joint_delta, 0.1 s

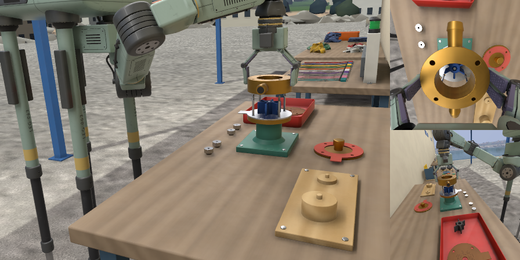R joints 57 115 -71 104 -62 101 -36, 664 12 177, 0 -1 -100, 100 0 0, 116. Torso joints 581. Base. Camera 900 -967 350, -41 86 -29, 91 42 -5

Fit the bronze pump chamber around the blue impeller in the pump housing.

R502500501504500499503484 B500500500
